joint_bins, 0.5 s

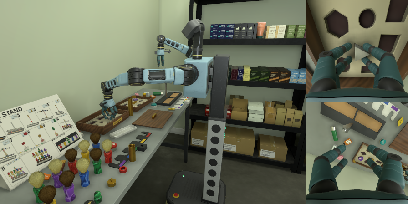R joints 127 68 -99 96 -73 113 96, 432 -360 330, 0 1 -100, -42 91 1, 47, tips 19 -32 131, 19 31 131, -19 31 131, -19 -32 131. L joints 93 29 -115 59 -75 71 25, 594 241 35, 0 0 -100, 100 -3 0, 23, tips 18 20 131, 19 -19 131, -19 -19 131, -19 19 131. Torso joints 701. Base. Camera -173 1346 553, 35 -89 -30, -93 -37 -1

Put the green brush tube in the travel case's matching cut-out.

120 120 109 64 106 113 63 107 128 128 128 128 128 128 128 128 128 128 128 128 145 134 132 139 130 144 130 50 129 126 128 128 128 128 128 128 128 128 127 128 127 128 128 128
